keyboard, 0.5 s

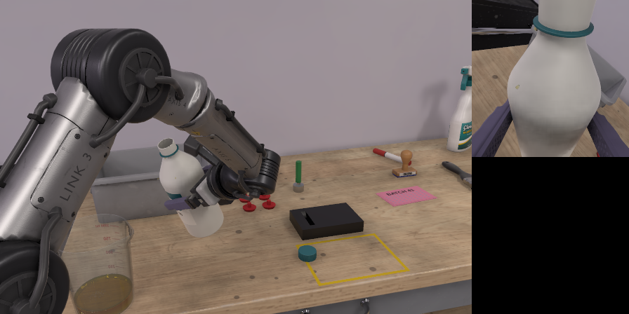R -114 336 704, -57 43 70, 59 -38 72, 77. Camera 487, -2 36 93, 100 5 0

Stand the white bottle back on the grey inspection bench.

> d34 f29 w8 k14 j11 x11
